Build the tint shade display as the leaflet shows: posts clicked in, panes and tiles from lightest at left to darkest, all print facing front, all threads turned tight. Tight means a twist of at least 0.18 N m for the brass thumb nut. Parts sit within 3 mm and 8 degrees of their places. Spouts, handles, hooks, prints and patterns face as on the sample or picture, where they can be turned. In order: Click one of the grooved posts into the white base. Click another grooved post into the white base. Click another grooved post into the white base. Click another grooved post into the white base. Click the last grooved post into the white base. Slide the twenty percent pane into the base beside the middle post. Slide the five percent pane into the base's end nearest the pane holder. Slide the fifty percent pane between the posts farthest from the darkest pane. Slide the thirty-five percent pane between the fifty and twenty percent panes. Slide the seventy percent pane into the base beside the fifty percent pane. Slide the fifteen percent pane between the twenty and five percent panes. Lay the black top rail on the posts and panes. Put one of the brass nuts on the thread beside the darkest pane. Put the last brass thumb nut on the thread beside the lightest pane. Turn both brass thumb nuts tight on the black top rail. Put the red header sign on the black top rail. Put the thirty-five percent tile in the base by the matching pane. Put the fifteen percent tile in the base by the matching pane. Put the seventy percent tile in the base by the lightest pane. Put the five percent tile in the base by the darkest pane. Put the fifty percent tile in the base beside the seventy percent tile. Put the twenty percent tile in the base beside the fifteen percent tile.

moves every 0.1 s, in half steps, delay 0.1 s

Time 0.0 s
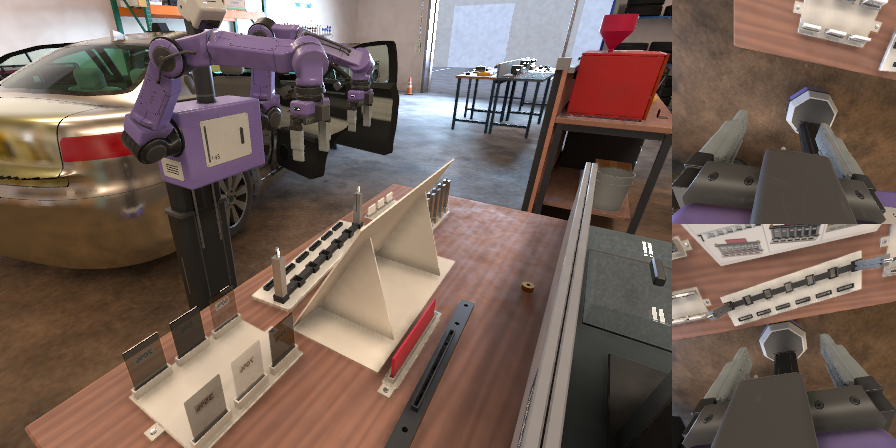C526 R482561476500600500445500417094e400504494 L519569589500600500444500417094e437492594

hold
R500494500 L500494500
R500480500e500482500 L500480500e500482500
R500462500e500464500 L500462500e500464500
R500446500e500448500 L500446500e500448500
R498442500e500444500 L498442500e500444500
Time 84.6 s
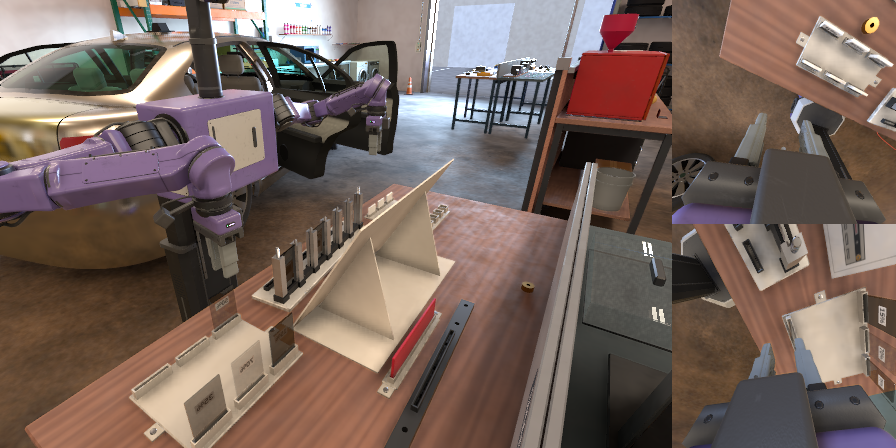C526 R442600402500600501573500431029e359550385 L532588577500600500468499405046e471561627

R497506497
hold
hold
hold
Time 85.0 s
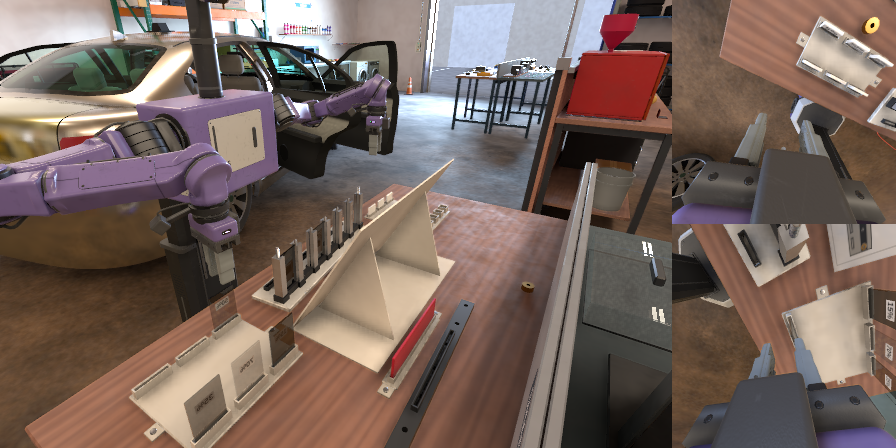C526 R441601401500600500572500431029e358550385 L532588577500600500468499405046e471562627

R502500492500496500500
R501502484500488500500
R502506474500478500500
R501512467500470500500
R502520472498476500500
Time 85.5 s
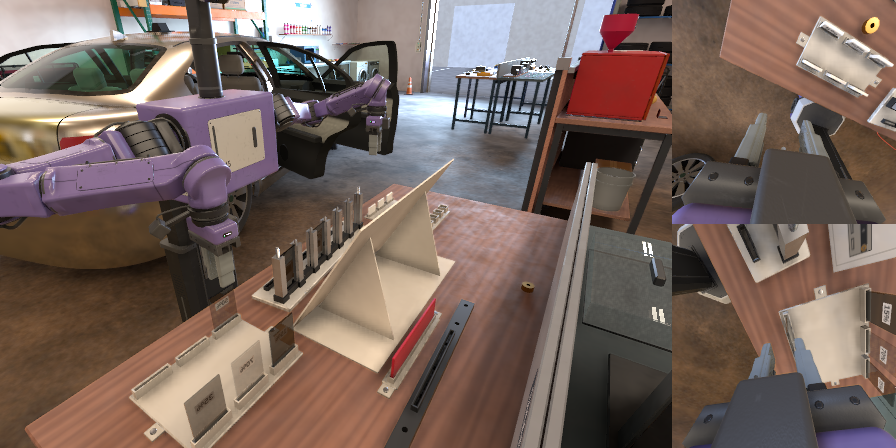C526 R441602398500600500579500438029e358551386 L532588577500600500468499405046e471562627

R500526480498484500500
R500532490
R501534496
R500532500
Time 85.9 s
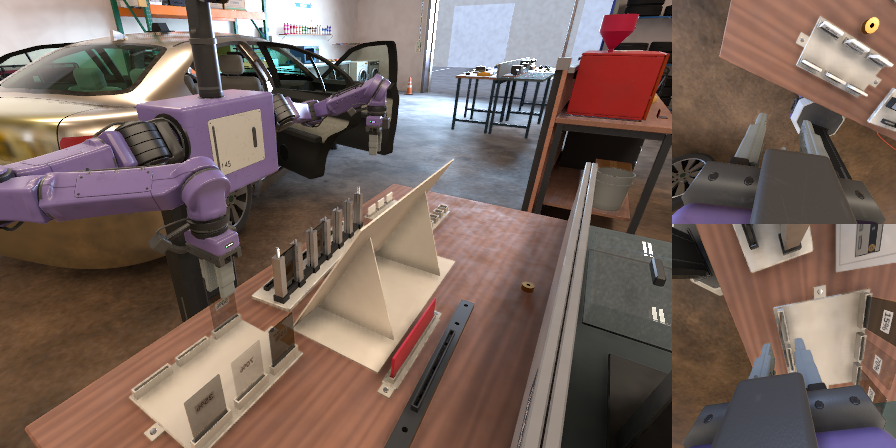C526 R441606395500600500583500444029e358551386 L532588577500600500468499405046e471562627

R500526500
R500516500
hold
R500502500
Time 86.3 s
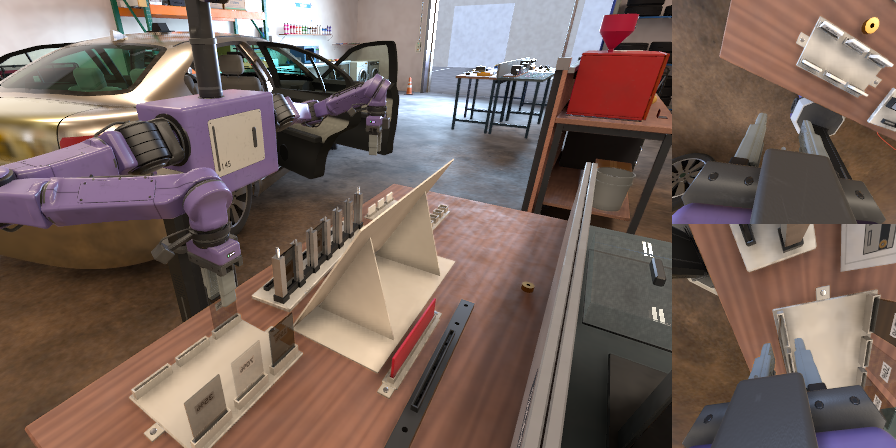C526 R441610395500600500583500444029e358551386 L532588577500600500468499405046e471562627

hold
R500500500500500500470
hold
hold
hold
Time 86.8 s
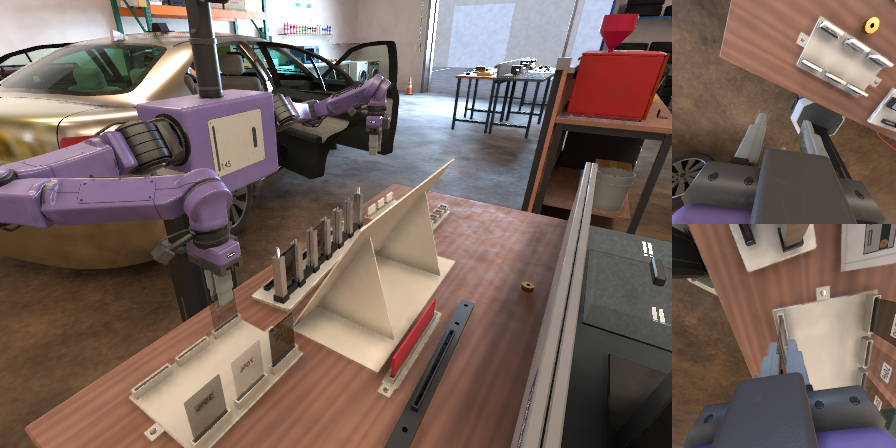C526 R441610395500600500583500444002e358551386 L532588577500600500468499405046e471562627

R500498500
R500490500
R500478500
R500460500
R500448502
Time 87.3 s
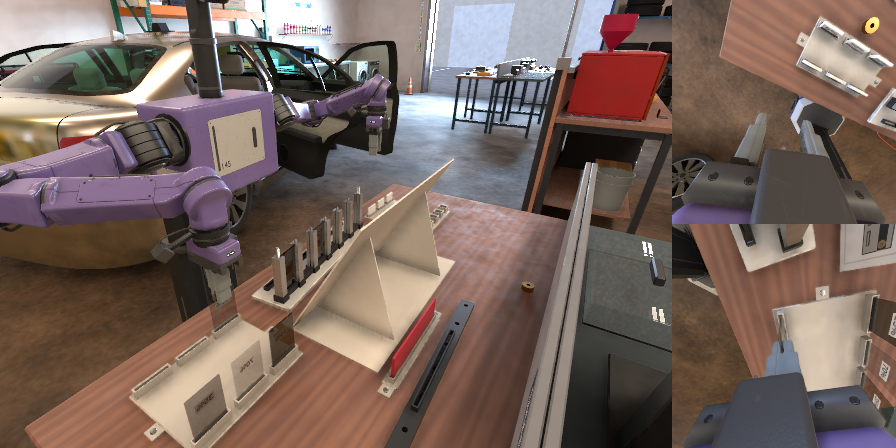C526 R441608395500600500583500444002e358551386 L532588577500600500468499405046e471562627

R501436504
R504432509
R513428527502498498500
R524428548
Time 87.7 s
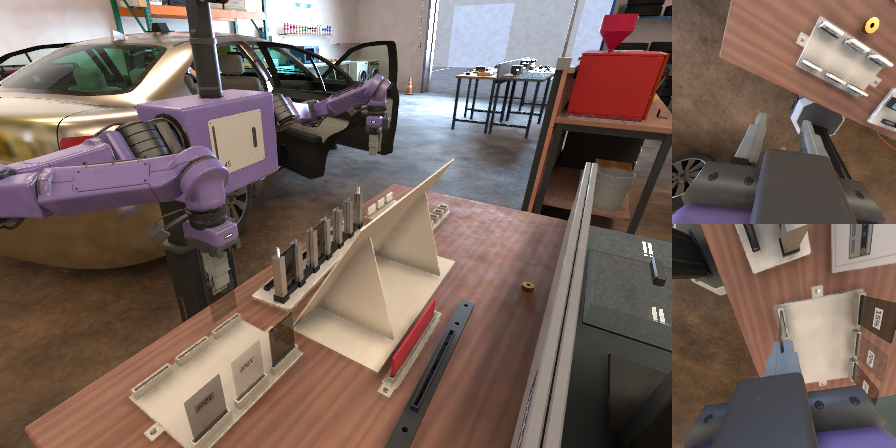C526 R442599396500600500583499444002e358550385 L532588577500600500468500405046e471562627

R535426573502498498500
R546426590502498498500
R551432603502496498500
R556440610504496499500e597428486
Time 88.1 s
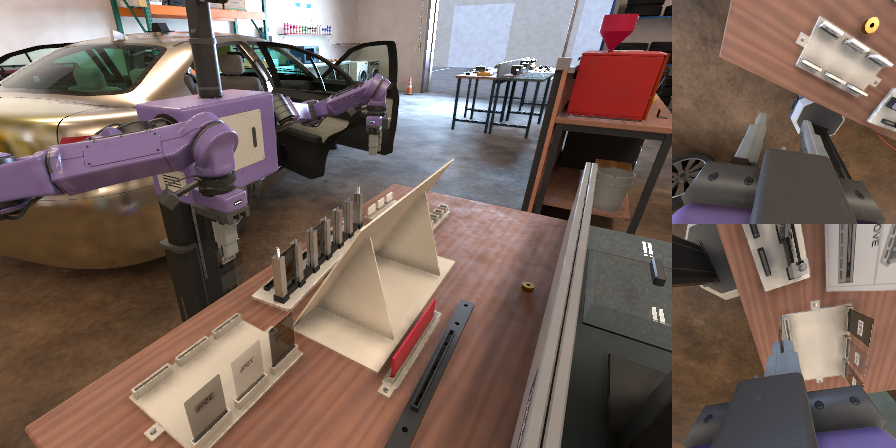C526 R446587406501600500583499445002e366544383 L532588577500600500468500405046e471561627

R559454617504496499500e604430492
R562468620505496497500
R567482623505496497500
R569494624507496497500
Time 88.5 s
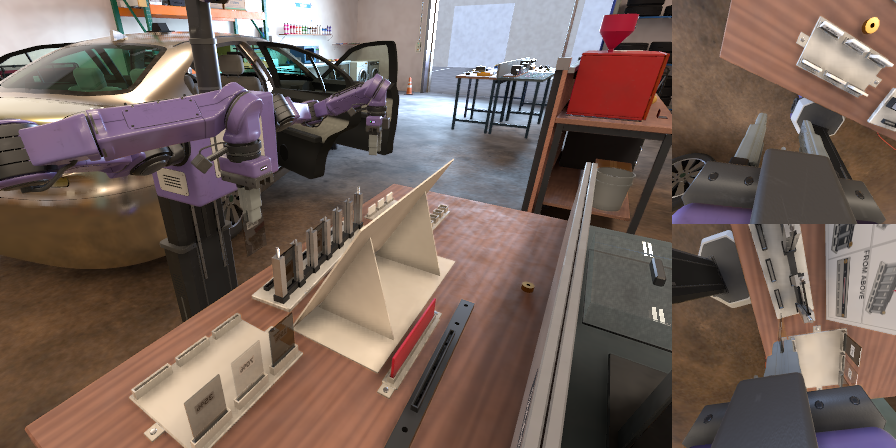C526 R457578427502600502585499447002e387529382 L532588577500600500468500405046e471562627

R569500624507496497500e627450528
R569502624507496497500e625458535
R572500622505496495500e625464546
R574498620505496495500e623468557
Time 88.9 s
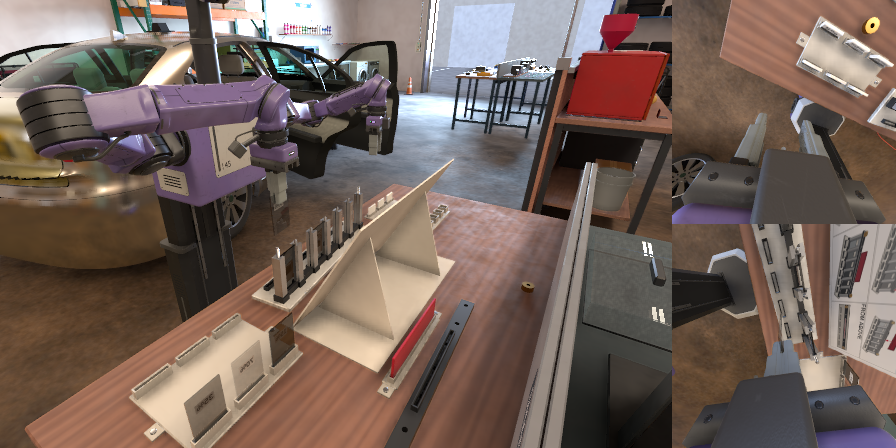C526 R468578447502600504586500449002e409520388 L532588577500600500468500405046e471561627

R581496616e621474567
R586494611505496497500e615482574
R596494603505496497500e608488579
R602492594e601496583
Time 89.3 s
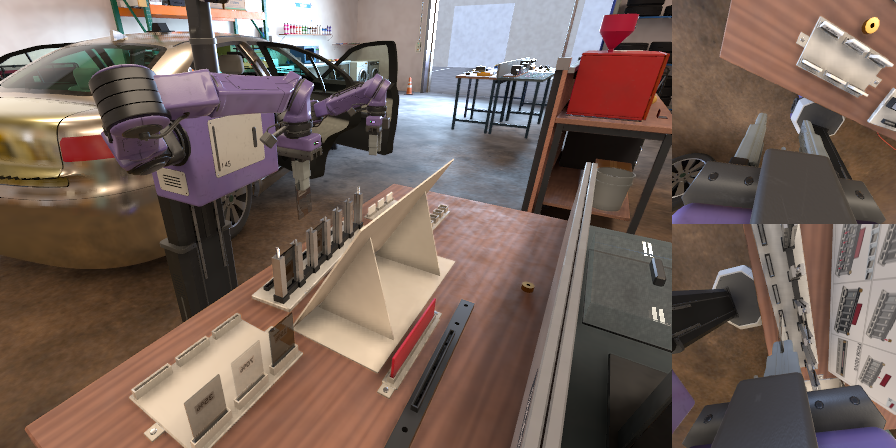C526 R479577464503600506587500450002e423516396 L532588577500600500468500405046e471561627

R602492579505496497500e587502578
R590490567505496497500e571508569
R569490548
R549494531503496497500
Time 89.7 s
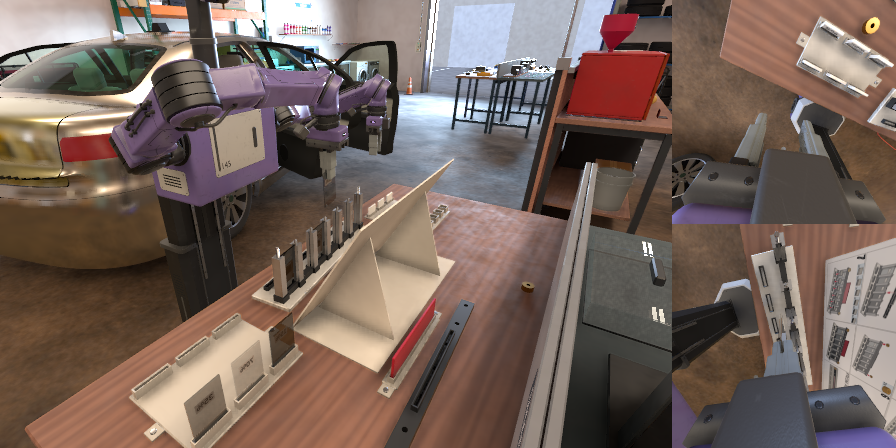C526 R495576479503600508588501453002e439516410 L532588577500600500468500405046e471561627

R528496514503498497500
hold
hold
hold
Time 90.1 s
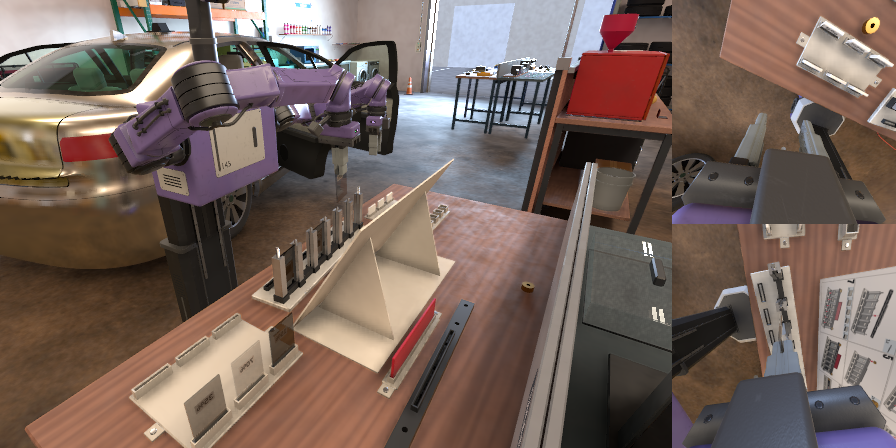C526 R501575483505599510589500454002e443517414 L532588577500600500468499405046e471561627

hold
R502506500
R503514503500502500500
R503518503
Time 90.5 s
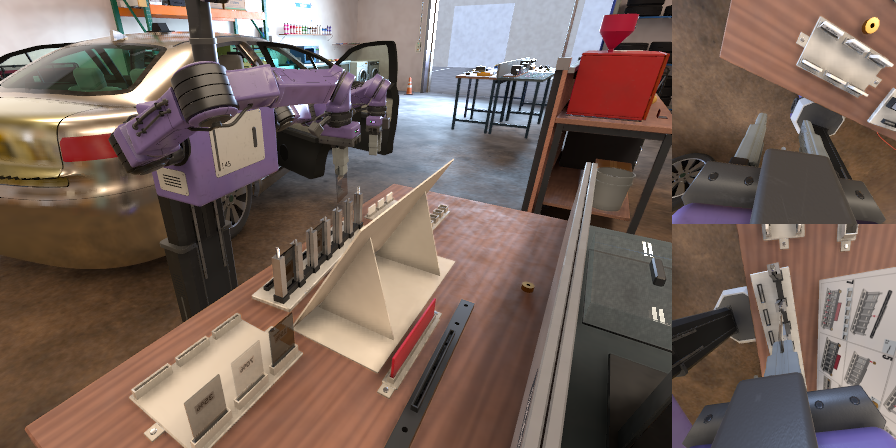C526 R501575483505599510589500454002e443517414 L532588577500600500468499405046e471561627

R503520505
R502518502
R500518502
R500514500
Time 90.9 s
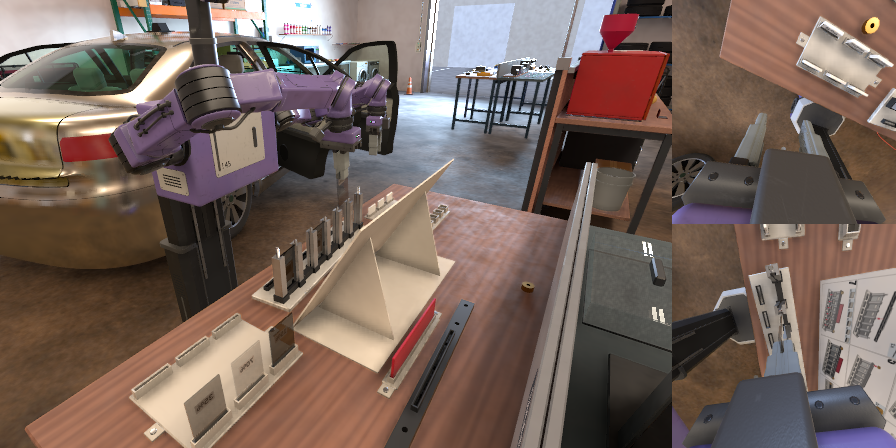C526 R501579483505599510588500453002e444518415 L532588577500600500468499405046e471561627

R498512500
R498508498
R497508495
R499506496496500501500
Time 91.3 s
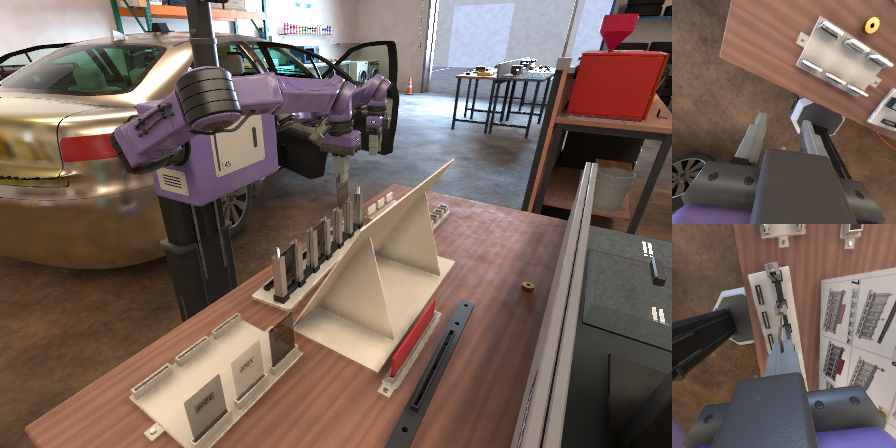C526 R501581483505599510588500453002e444519414 L532588577500600500468499405046e471561627

R500508500493500505500
R503510505489500506500e517500526
R505510507486500507500
R505512507486500507500
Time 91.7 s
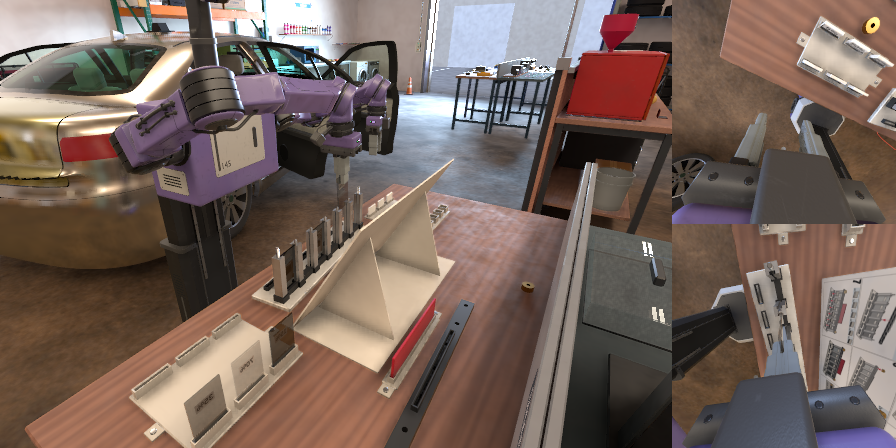C526 R502582484503600506588500453002e445519416 L532588577500600499468499405046e471561627

R505512507489500506500
hold
hold
hold
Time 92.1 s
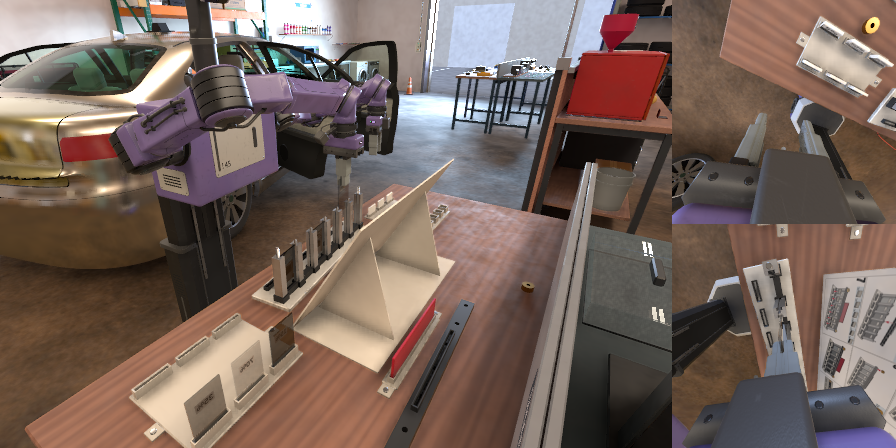C526 R502584485500600500588500453002e448519422 L532588577500600500468499405046e471561627

hold
R500510498
R500522500
R500544500
R500562500e513530497
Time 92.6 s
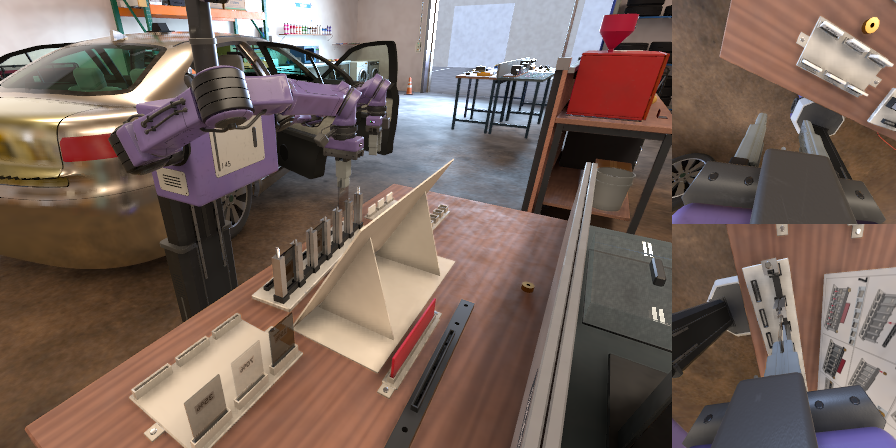C526 R502587485500600500588500453002e448520421 L532588577500600500468499405046e471561627

R500576500e515540495
R500578498e515542495
R500568498e513536497
R500556500
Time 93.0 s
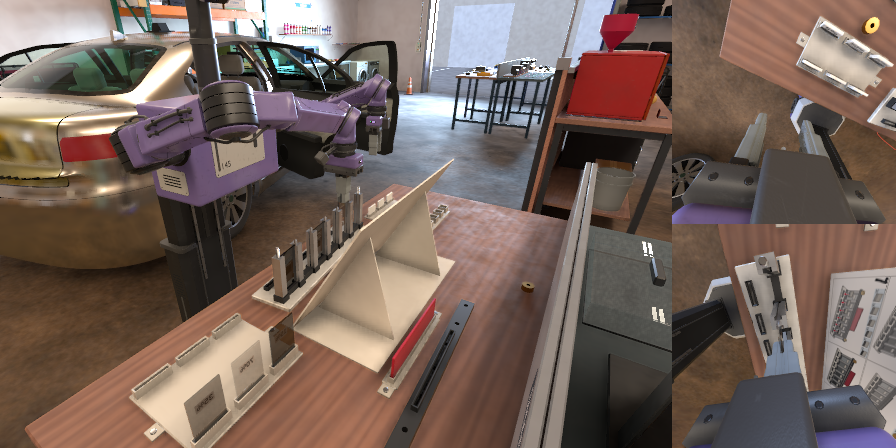C526 R502599485500600500588500453002e451526421 L532588577500600500468499405046e471562627

R500542500
R500530500
R500518500
hold
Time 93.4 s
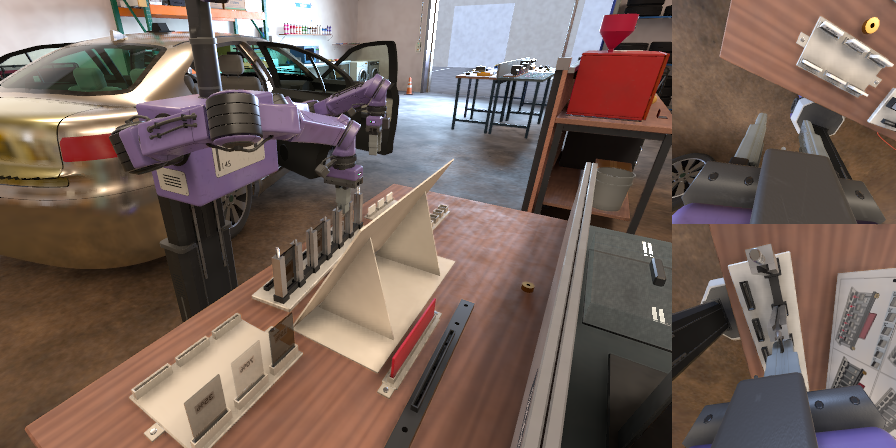C526 R502604485500600500588500453002e452528421 L532588577500600500468499405046e471561627

hold
R500502498
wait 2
R500502498500500500527
hold
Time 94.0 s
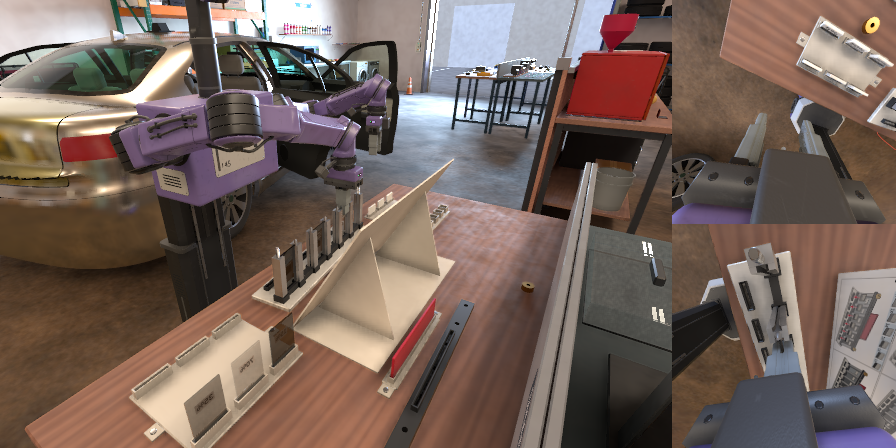C526 R502605485500600500588500453003e452529421 L532588577500600499468499405046e471561627

hold
hold
R498492500
R498482500
R500460500
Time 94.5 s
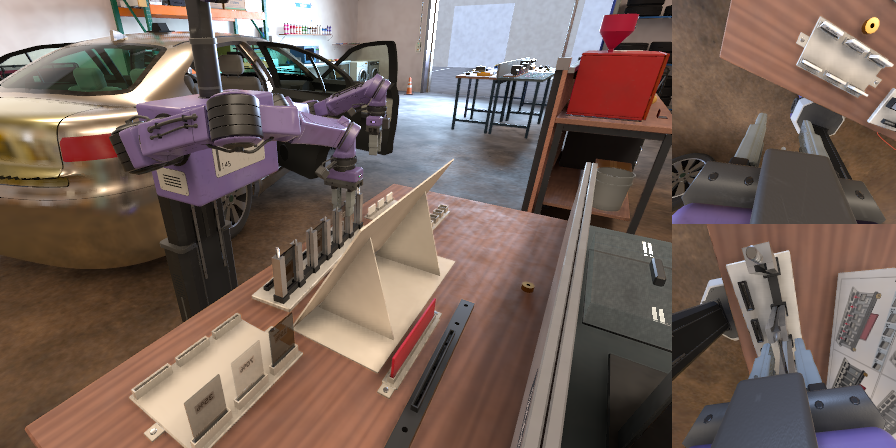C526 R502605485500600500588500453029e452528421 L532588577500600500468499405046e471561627

R500434500e488470499
R494420482e477462485
R480422453500502500500e460464459
R465442417e441470430
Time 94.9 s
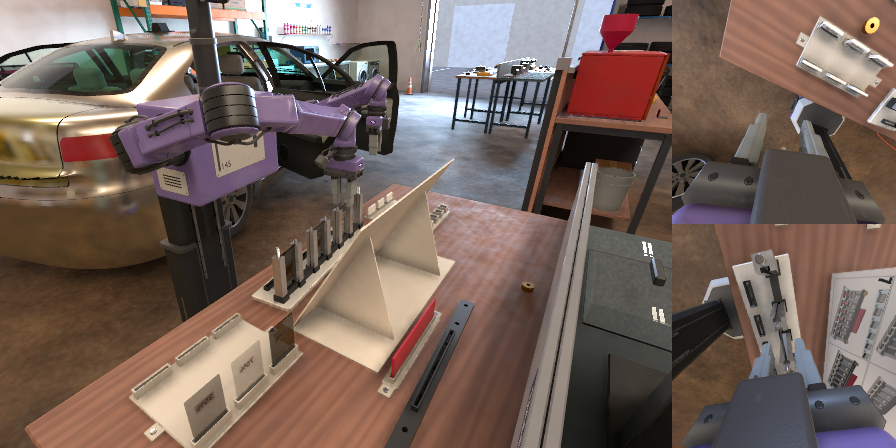C526 R502595484500600500588500453029e448523419 L532588577500600499468499405046e471561627

R452466389500504500500e427484411
R446486374e418496405
R445496367e410504405
R444500369500502502500e405510412
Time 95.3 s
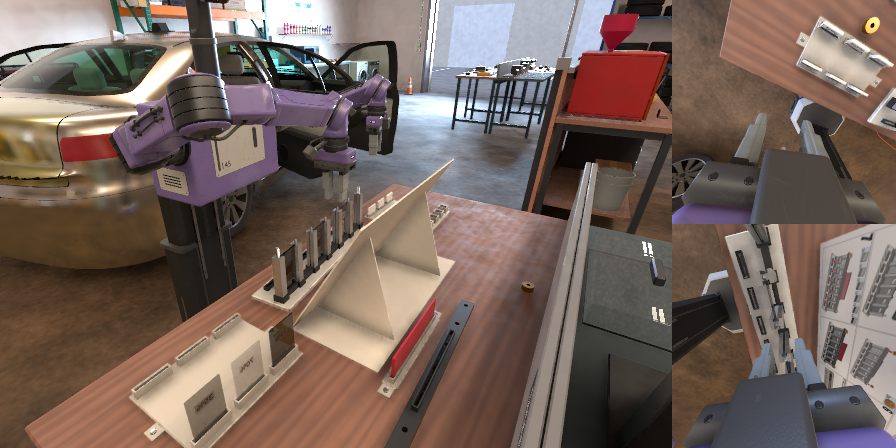C526 R495589466501600500587499452029e436521403 L532588577500600499468499405046e471562627

R444502369500504502500e399516417
R443502367e395520426
R443500365500504502500e392524434
R443500365e391526444
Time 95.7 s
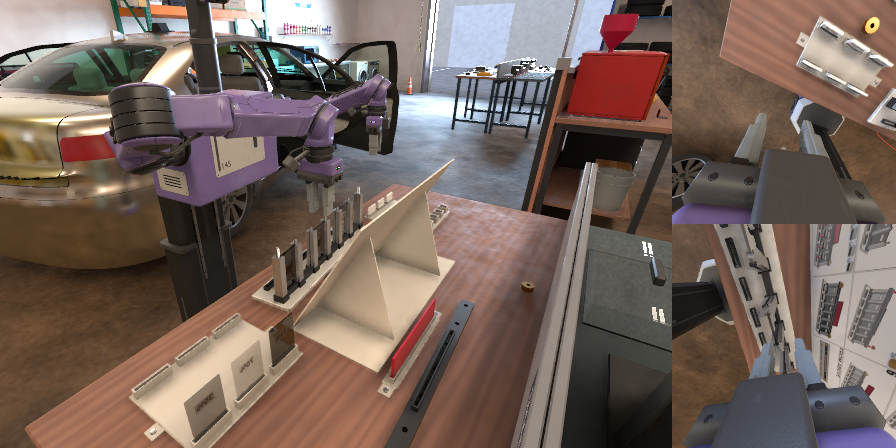C526 R487589447501600501587500450029e423523393 L532588577500600499468499405046e471562627

R445500367500504502500e392530452
R445502367e394534461
R445502367e396534469
R443502367e399538476
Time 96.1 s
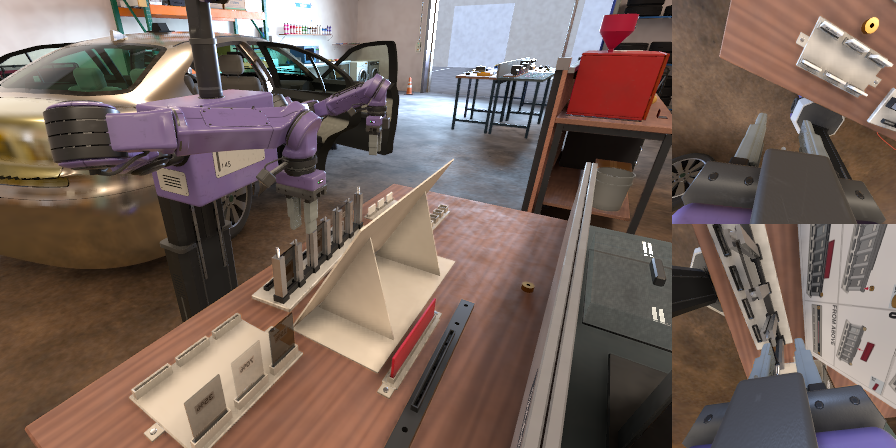C526 R478588423500600501586500448029e401529382 L532588577500600499468499405046e471562627

R443502367e403538483
R443504365498502502500e406536490
R445504365e417538494
R445504365498504500500
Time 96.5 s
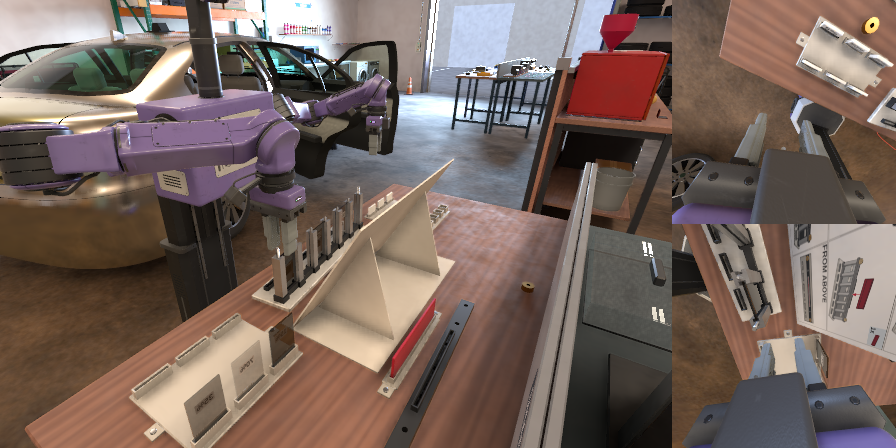C526 R470588404500600501586500448029e389534380 L532588577500600499468499405046e471561627

R445504367
R445510367498504502500
R445520367500504502500
R446530370
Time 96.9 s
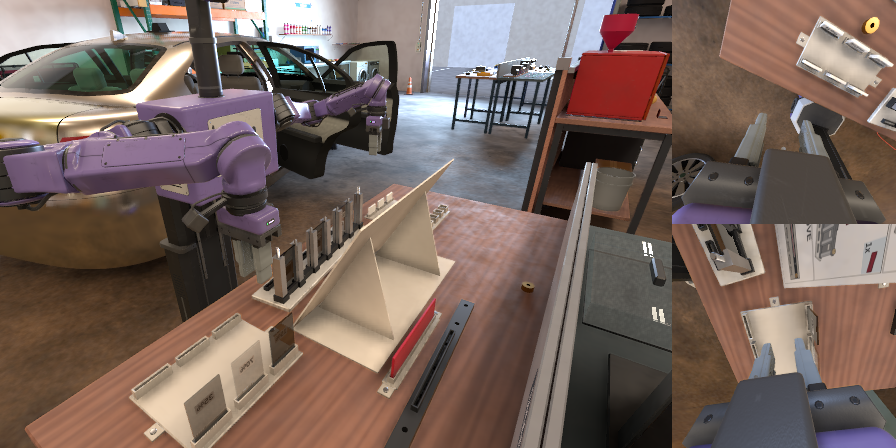C526 R460589379501600501584500446029e375540380 L532588577500600500468499405046e471561627

R448540372500504500500
R450546381
R453550394498504502500
R461544414
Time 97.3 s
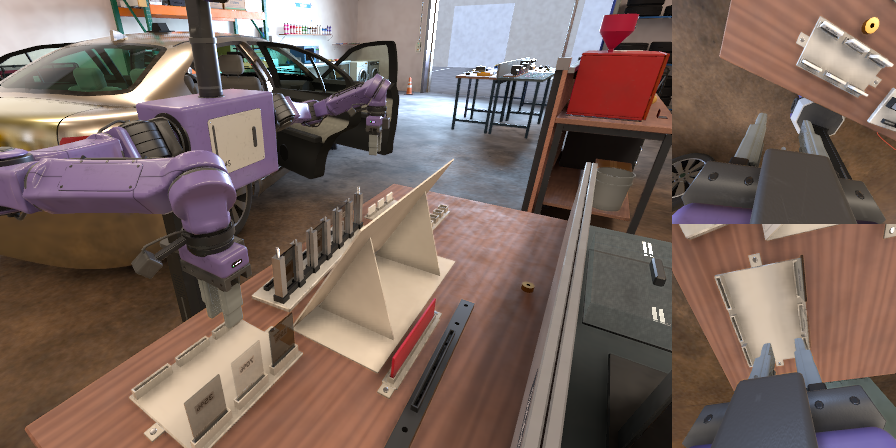C526 R453595361500600502584501445029e372543381 L532588577500600499468499405046e471561627

R472534439
R484520462
R494510482498500500500
hold
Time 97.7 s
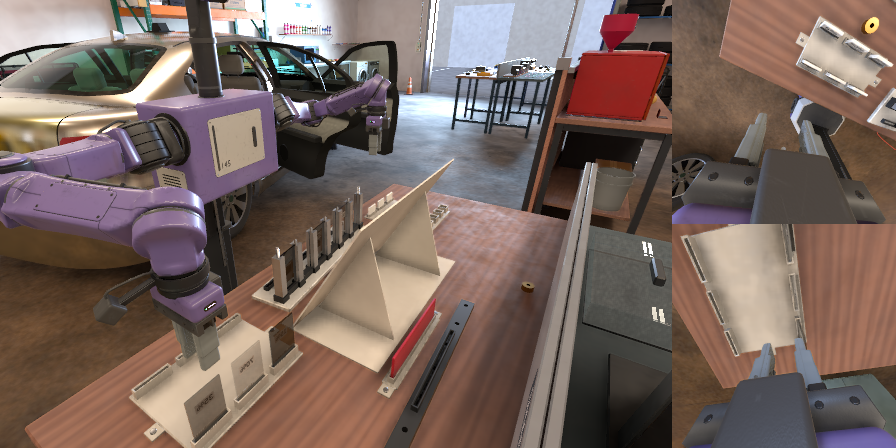C526 R448601348500600501583501444029e371544381 L532588577500600500468499405046e471561627

hold
hold
R504500493
R506502483
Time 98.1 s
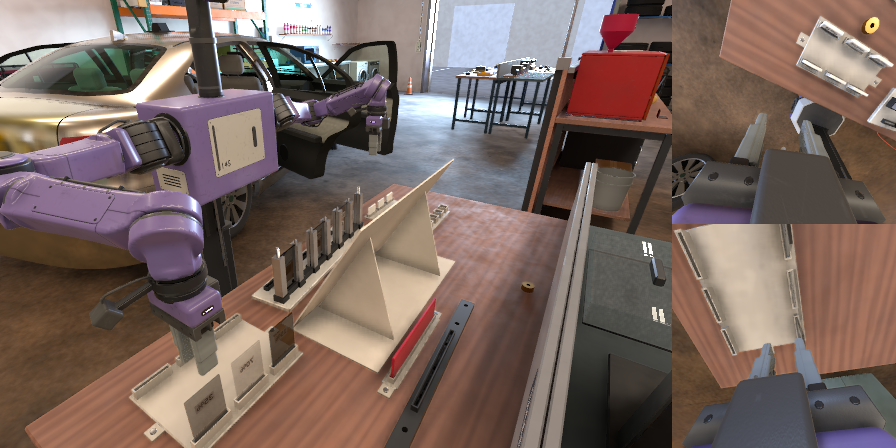C526 R448601348500600500583500444029e371545381 L532588577500600500468499405046e471561627

R511504468
R516508456
R515516458
R511524470
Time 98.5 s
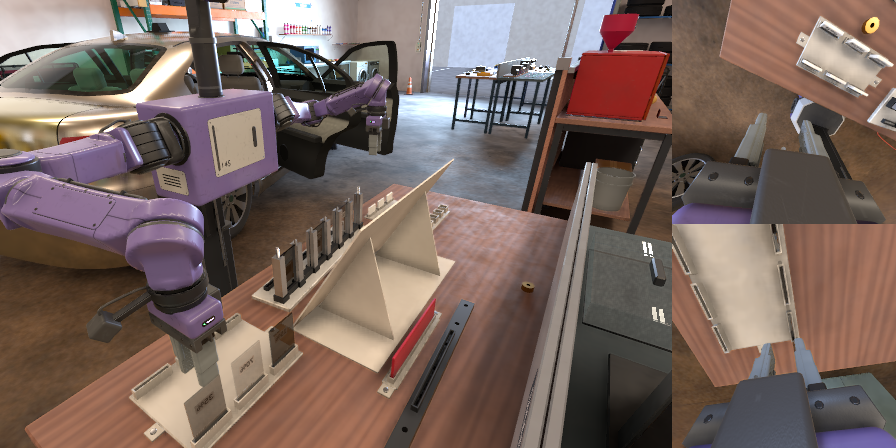C526 R450602342500600501583501444029e376543380 L532588577500600500468499405046e471561627

R505532485
R501536494
R500532498
R500528500
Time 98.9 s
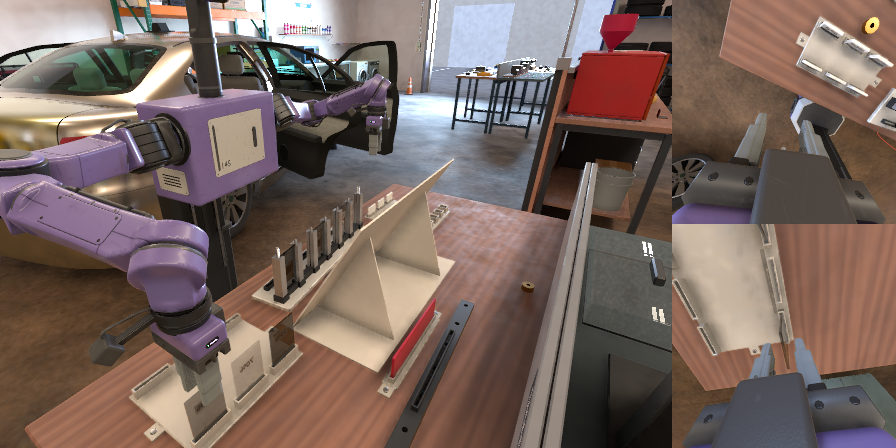C526 R451608340500600500583500444029e378544380 L532588577500600500468499405046e471561627

R500518500
hold
hold
hold
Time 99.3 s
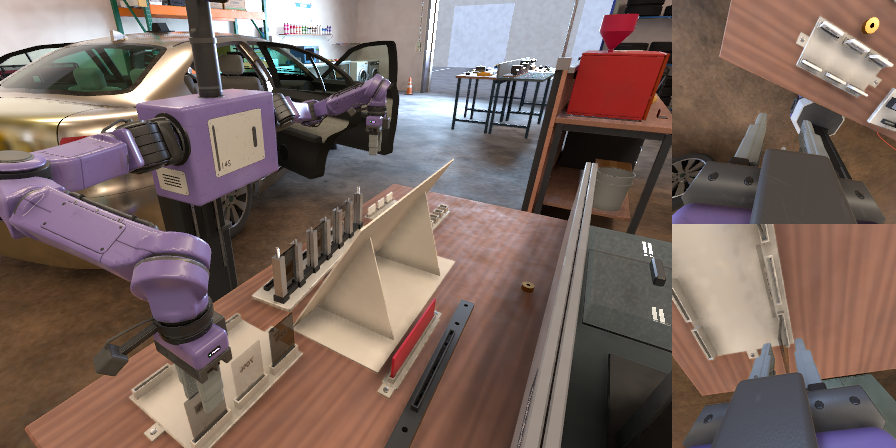C526 R451610340500600500583500444029e378544380 L532588577500600500468499405046e471561627

R500500500500500500470
R500500500
hold
hold
R500494500
